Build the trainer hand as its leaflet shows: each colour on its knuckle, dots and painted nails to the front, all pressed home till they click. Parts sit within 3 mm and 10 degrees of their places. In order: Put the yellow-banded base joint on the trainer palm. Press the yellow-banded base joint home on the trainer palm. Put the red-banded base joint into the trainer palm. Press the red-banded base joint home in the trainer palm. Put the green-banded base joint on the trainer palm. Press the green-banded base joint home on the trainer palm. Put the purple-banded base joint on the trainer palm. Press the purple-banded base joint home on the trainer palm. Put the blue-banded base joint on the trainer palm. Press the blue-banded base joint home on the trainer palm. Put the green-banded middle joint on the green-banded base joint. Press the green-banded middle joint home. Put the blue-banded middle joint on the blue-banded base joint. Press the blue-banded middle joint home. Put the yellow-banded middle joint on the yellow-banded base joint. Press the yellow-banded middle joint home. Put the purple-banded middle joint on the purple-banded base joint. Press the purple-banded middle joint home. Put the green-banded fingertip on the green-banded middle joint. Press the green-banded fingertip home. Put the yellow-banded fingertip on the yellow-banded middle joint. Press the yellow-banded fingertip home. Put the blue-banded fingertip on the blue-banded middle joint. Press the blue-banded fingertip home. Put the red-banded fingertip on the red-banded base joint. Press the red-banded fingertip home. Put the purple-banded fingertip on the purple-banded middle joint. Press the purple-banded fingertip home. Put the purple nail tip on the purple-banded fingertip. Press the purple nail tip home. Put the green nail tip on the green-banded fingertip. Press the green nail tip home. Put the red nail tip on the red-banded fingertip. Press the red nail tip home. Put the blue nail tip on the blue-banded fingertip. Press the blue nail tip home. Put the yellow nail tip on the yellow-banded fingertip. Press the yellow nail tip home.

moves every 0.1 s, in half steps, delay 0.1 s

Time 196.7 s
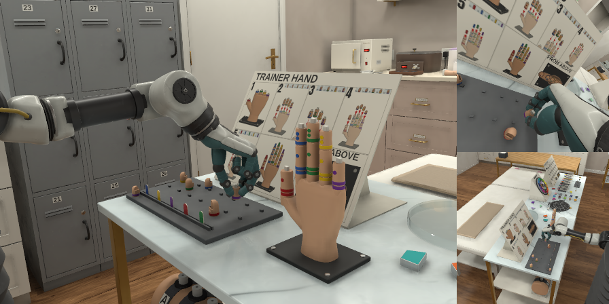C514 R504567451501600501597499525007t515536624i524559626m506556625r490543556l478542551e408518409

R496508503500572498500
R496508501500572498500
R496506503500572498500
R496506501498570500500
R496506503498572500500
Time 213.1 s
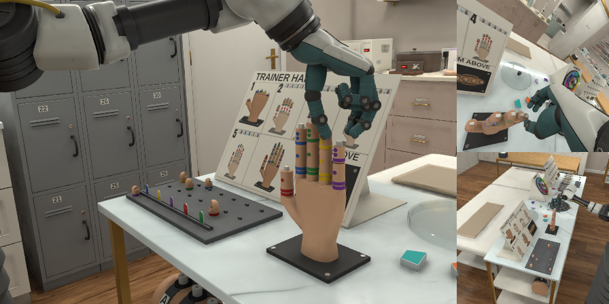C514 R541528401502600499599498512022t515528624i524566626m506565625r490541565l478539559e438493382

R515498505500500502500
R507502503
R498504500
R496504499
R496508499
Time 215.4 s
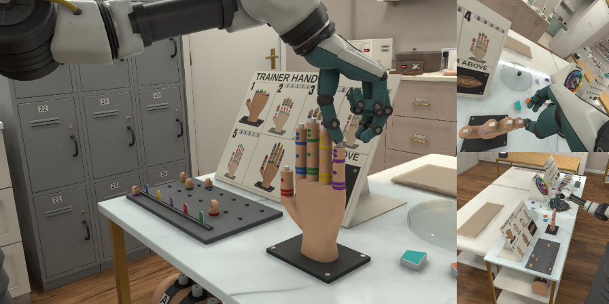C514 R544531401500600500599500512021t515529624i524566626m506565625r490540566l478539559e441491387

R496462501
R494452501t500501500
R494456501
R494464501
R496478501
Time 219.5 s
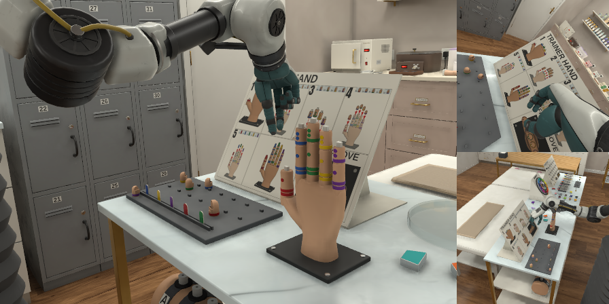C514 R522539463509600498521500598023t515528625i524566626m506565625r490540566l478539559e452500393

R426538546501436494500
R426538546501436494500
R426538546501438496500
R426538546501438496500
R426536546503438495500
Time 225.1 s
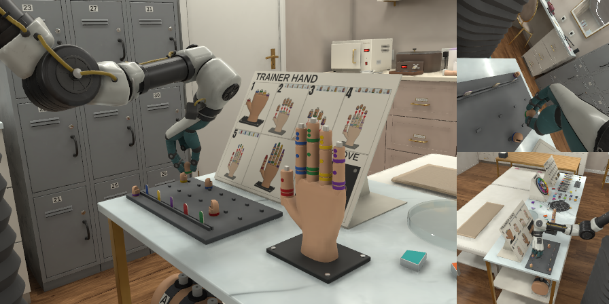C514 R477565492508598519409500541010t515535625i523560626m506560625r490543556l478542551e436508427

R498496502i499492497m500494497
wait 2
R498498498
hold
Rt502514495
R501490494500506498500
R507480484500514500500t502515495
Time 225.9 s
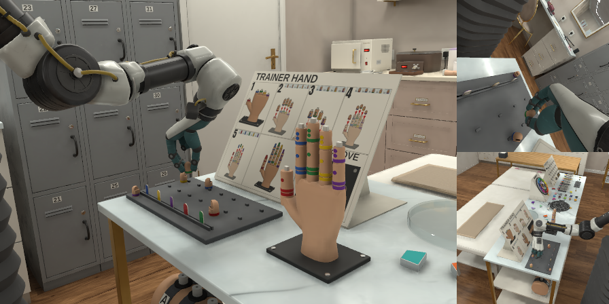C514 R477565492508598519409500541010t515535625i524559625m506560625r490543556l478542551e436508428

R515470473500530500500m500493497
R523464461500546502500
R529464451498560502500
R532462447498568502500
R532462447500572502500
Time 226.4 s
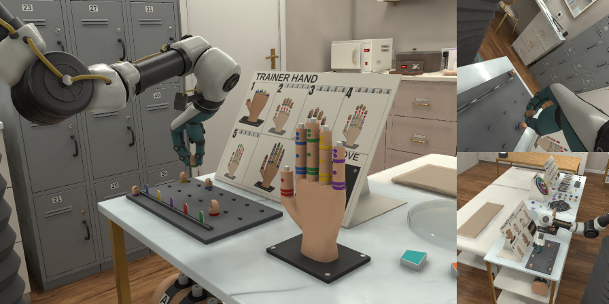C514 R482559485513598515424500565009t515535624i524559625m506560625r490543556l478542551e436512414

R534460446502574502500
R536462444502576502500
R536462444500576502500
R534464446500574502500
R536464446500574500500
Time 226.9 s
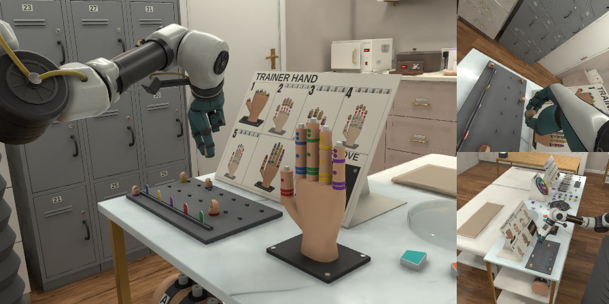C514 R491550471518598506477499597009t515535624i524559625m506560625r490543556l478542551e436511389

R536464446502574500500
R536462446502574500500
R538462445502574502500
R538464445502574502500
R538466445500574502500
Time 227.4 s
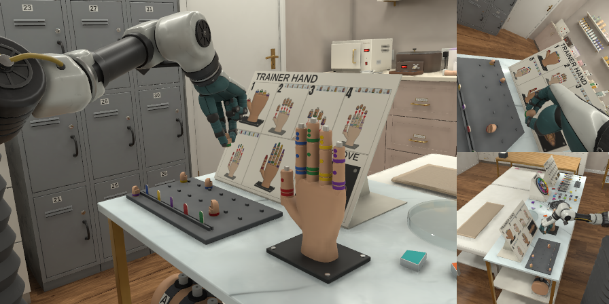C514 R501541457517598496538497592009t515535624i524559625m506560625r490543556l478542551e436507374

R538464447500574500500
R540464445500576500500
R538462445502576500500
R539464443502576500500
R539462443500574500500
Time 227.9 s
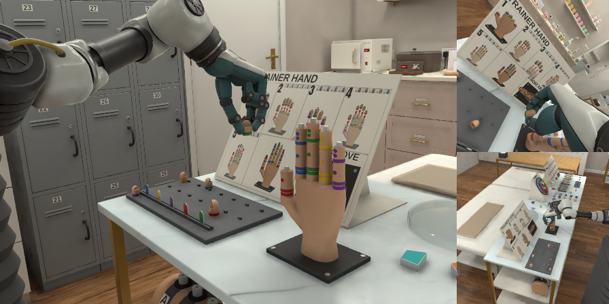C514 R510533443511599489585496552009t515535624i524559625m506560625r490543556l478542551e438504372

R539464443500574500500
R538464445500576500500
R538464443500576498500
R538464443500576498500
R538464443500574500500
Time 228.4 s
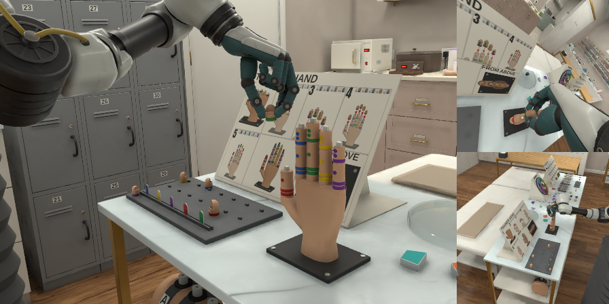C514 R520525429504599486599495491009t515535624i524559625m506560625r490543556l478542551e444502378

R539464443500574500500
R536468446500570500500
R529474453500560500500
R523482463498544500500
R516486470498528500500
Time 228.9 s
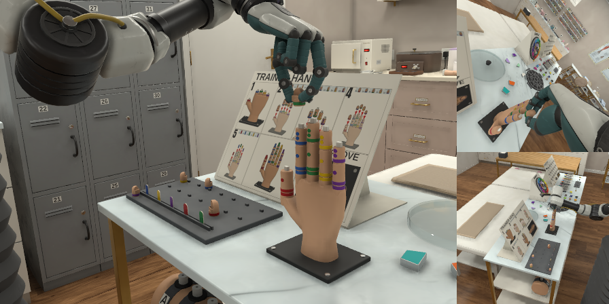C514 R529517415497599487578494438009t515535624i524559625m506560625r490543556l478542551e453498388

R510494480500514500500
R504498487
R501500496
hold
hold
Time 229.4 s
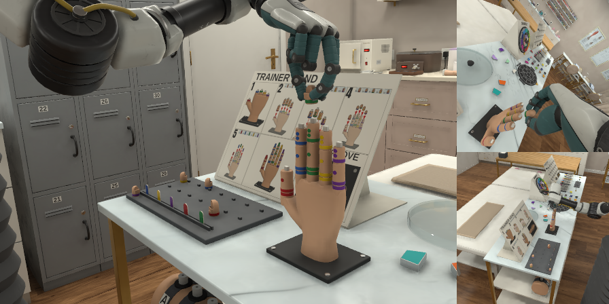C514 R532517410495599487569494428009t515535624i524559625m506560625r490543556l478542551e455496389

hold
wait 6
R498502500502500498500
R498508500503500495500
R498512500505500495500
R498512500505500495500
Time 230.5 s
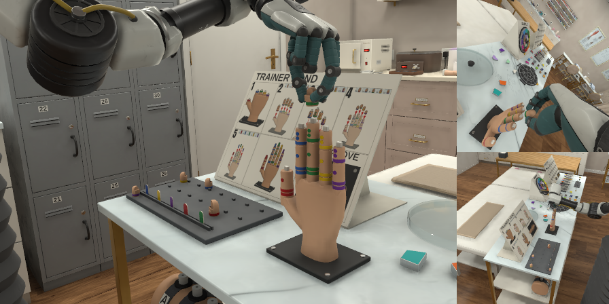C514 R532518411496599488569494428009t515535624i524559625m506560625r490543556l478542551e455496388

R498512502
R498512502
R498510502
R498506500
R498504500
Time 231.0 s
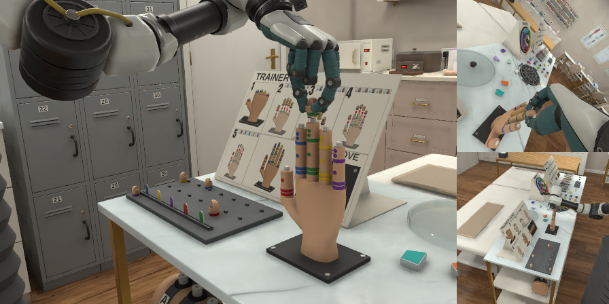C514 R533521411498600491569494428009t515535624i524559625m506560625r490543556l478542551e453497387

R498504498
R496504501
R496504501
R498504500
hold
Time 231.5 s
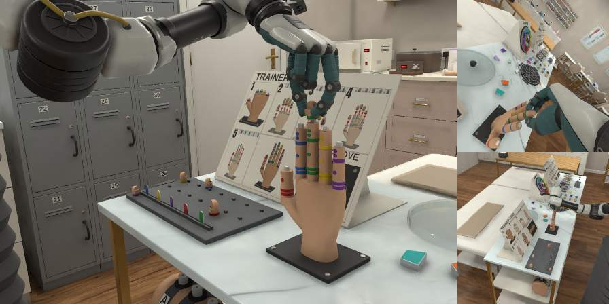C514 R533522411499600490569494428009t514535624i524559625m506560625r490543556l478542551e453498387

hold
hold
R498500502493494506500
R501498504488488511500
R501498504487480509500
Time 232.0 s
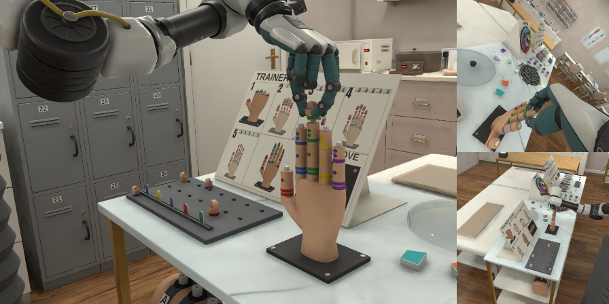C514 R533522411498599489570494429009t514535624i524559625m506560625r490543556l478542551e453498387

R498498502493474504500
R496498499498470500500
R496496499500472500500
R498496500500492500500
R498496502500514500500
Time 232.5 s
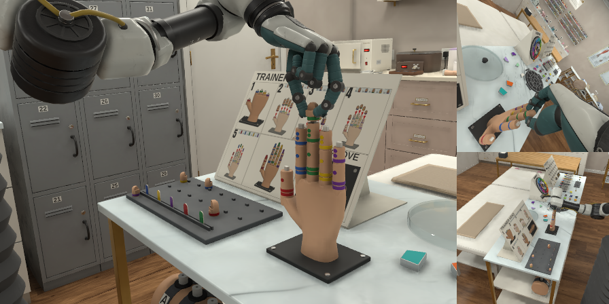C514 R533523411497599483583493445009t515535624i524559625m506560625r490543556l478542551e452497383

R499496504500528500500
R499496504500530500500
R498496502500530500500
R496496501500530498500
R496496501500530498500
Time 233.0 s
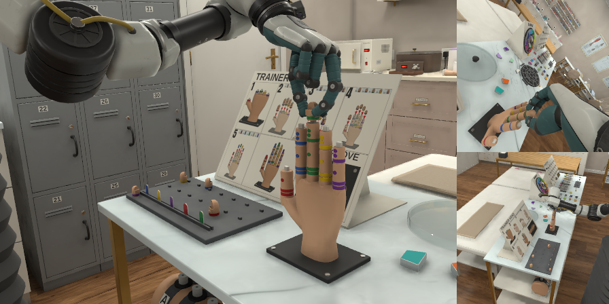C514 R533523411494599484572493431009t514535624i524559625m506560625r490543556l478542551e453498392

R496496499500528500500
R496496499500508500500t505514496i498492497
R496496499500486500500
R495496497500472500500
R495496497500472500500
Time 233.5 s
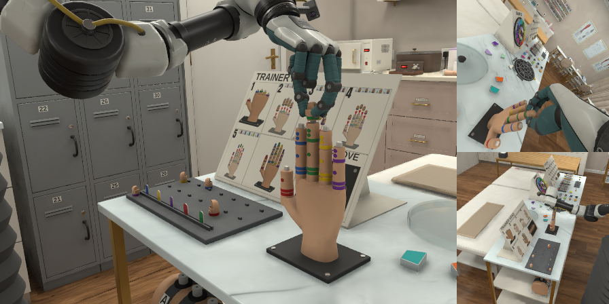C514 R533523411493599485563493423010t513535624i524558625m506561625r490543556l478542551e454498396

R496496499500482500500
R498496502500492500500
R498498502
R498500500
R498502500
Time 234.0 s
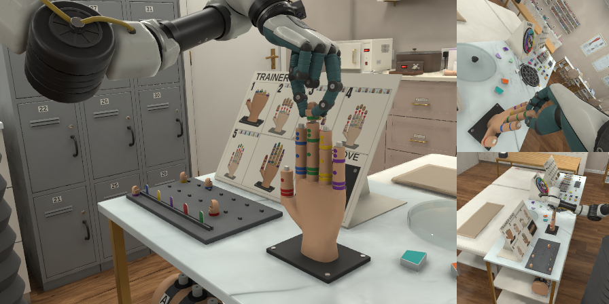C514 R533523411495599484573493432010t515534625i524559625m506559625r490543556l478542551e453498391

R498502500
hold
hold
Rt501508498i499496499m500497499
Rt501500500i500500501m500499500
Rt500498500i500502500m500502500
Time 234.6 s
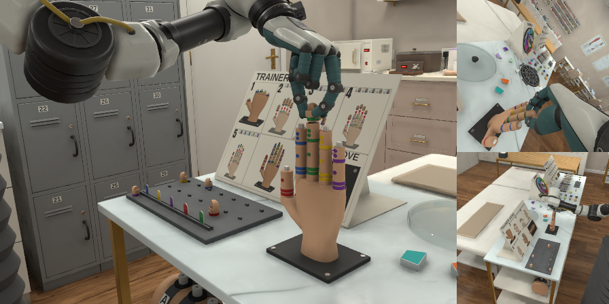C514 R533523411495599484573493432010t515534625i524559625m506560625r490543556l478542551e453498391

Rt500496500i500504500m500504500
Rt500493499i500507499m500507499r500499502l500499502
Rt500495500m500506500r501497503l500499504
Rt500497500i500503500m500502501r500498506l500499503
Rr500499504l501499505
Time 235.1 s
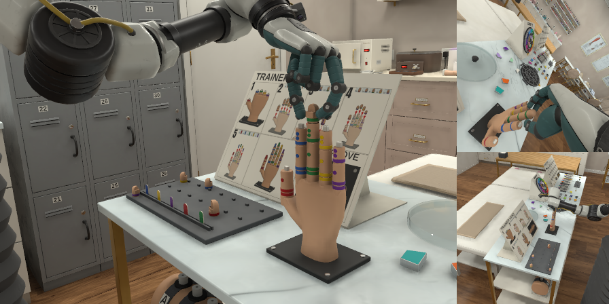C514 R533524411495599484573493432024t515527625i524566625m506567625r490541558l478540554e453499391

R496490501t500501500i500499500m500499500
R496480501r500500502l501499504
R498470498504500499500r500500502l500500502
R498462498509500496500r500500502
R502462491513500495500r500500502l500500501
